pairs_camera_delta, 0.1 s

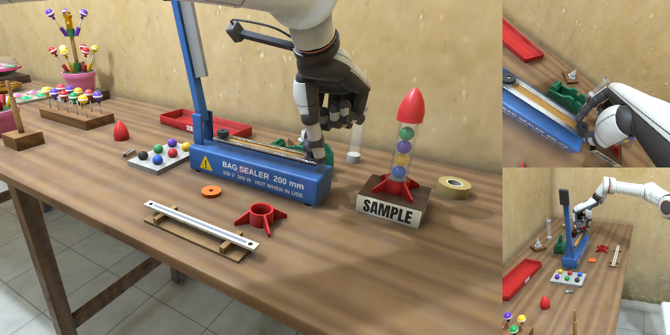R 118 -38 647, 0 91 42, 53 -36 77, 2, tips 2 48 177, 40 80 178, 9 63 100, -14 57 90, -30 58 80. Base. Camera 344, 0 -91 -42

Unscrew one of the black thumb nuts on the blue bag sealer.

position x=+0 y=+0 z=+0 grip=+12 thumb thumb_x=+14 thumb_y=-9 thumb_z=+0 index index_x=-13 index_y=+9 index_z=+0 middle middle_x=+0 middle_y=+0 middle_z=+0 ring ring_x=+0 ring_y=+0 ring_z=+0 little little_x=+0 little_y=+0 little_z=-1 | base forward=+0 left=+0 turn_left=+0.0
